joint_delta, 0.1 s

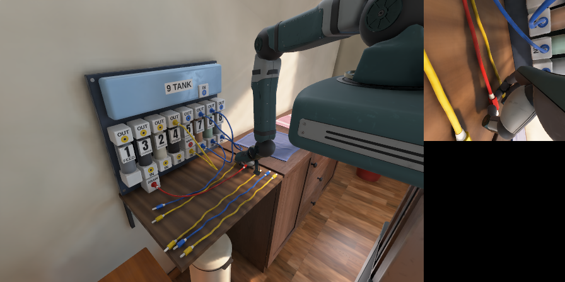R joints 24 91 99 -57 -46, 477 -198 1, 10 -52 -85, 98 20 0, 5, tips 17 32 106, 18 59 107, 7 44 73. Torso joints 920. Camera 13 476 550, 64 -62 -45, -70 -71 -2

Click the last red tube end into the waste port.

R500500500500500495t501505498i501496498m500500497
